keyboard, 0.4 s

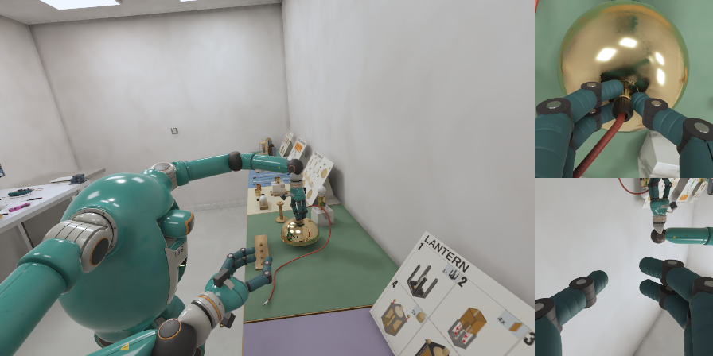R -54 345 473, 54 1 84, -84 -1 54, 28, tips 0 -23 146, 12 22 147, -12 22 147. L 94 509 985, 1 100 0, -40 0 92, 6, tips 0 14 145, 12 -9 146, -12 -10 146. Base. Camera 643, -3 30 95, 100 10 0

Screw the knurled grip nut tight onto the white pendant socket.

L> f1 e47 x6 thumb 0 -2 -1 index 0 2 0 middle 0 2 0
